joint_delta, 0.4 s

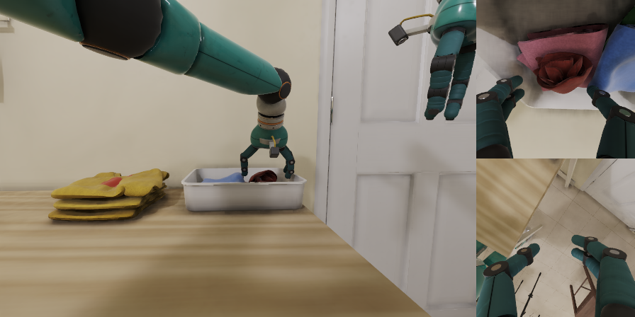R joints 100 84 -41 103 104 -107 97, 492 -295 997, 5 10 -99, 65 -76 -4, 49, tips 0 -34 145, 12 33 147, -12 33 147. L joints 124 12 -90 33 80 -63 -37, 745 -77 858, 53 -2 -85, 2 100 -1, 100, tips 0 59 146, 12 -59 147, -12 -58 147. Torso joints 366. Base. Head 0 6. Camera 185 0 951, 99 0 -10, 0 -100 0

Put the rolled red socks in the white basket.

R500500500500500500500501t500500500i500500500m500500500 L522506516498505475486508t500504500i500496500m500496500 B500500500
